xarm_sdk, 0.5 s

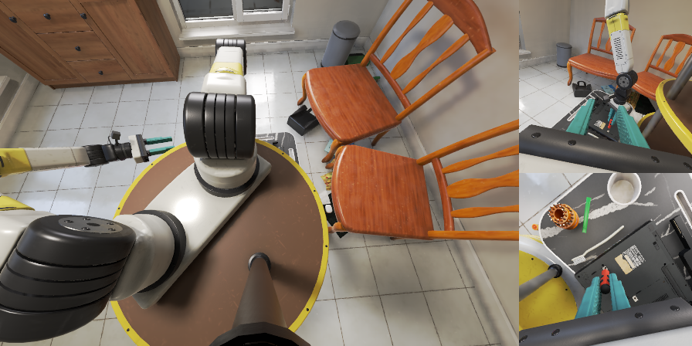R 262 -317 384, 0 0 -100, 38 -92 0, 16. L 456 -98 706, -39 -85 -34, -91 42 0, 40. Camera -100 -44 1375, 23 -28 -93, -77 -64 0
right.set_servo_cartesian([262.5, -316.5, 383.7, 179.7, -0.1, 22.5])
right.set_gripper_position(126)
left.set_servo_cartesian([455.9, -98.0, 706.2, -179.8, -70.0, -115.0])
left.set_gripper_position(311)

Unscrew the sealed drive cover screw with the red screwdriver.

right.set_servo_cartesian([263.3, -314.5, 383.5, 180.1, 0.0, -40.3])
right.set_gripper_position(2)
